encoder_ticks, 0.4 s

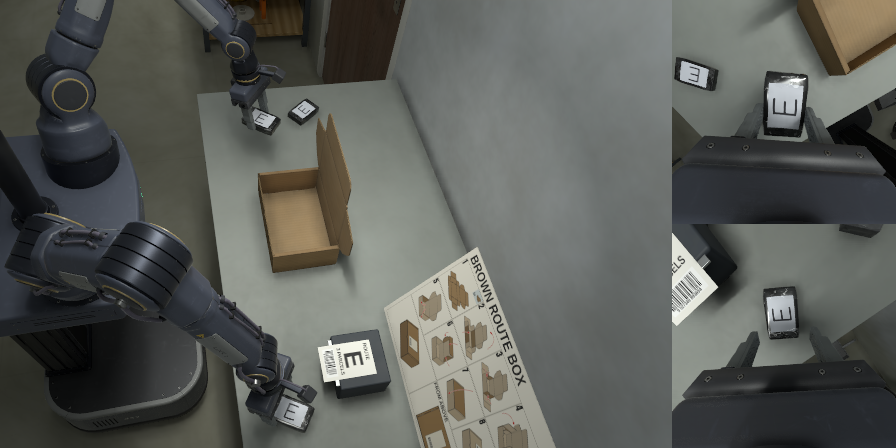R joints 26 37 -14 106 -28 15 23, 417 -450 68, 18 -11 -98, -55 -84 0, 72. L joints 25 33 20 107 -38 36 -18, 475 249 155, 16 -13 -98, -61 -79 0, 57. Torso joints 593. Base. Camera 341 -722 1177, 21 51 -84, 97 -22 12
2340,2472,1894,3257,1724,2216,2309,72,2329,2420,2274,3270,1611,2456,1847,57,593,0,0,2048

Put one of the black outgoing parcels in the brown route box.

2341,2471,1895,3257,1725,2217,2308,72,2021,2531,2123,3201,1567,2430,2327,53,592,0,0,2048
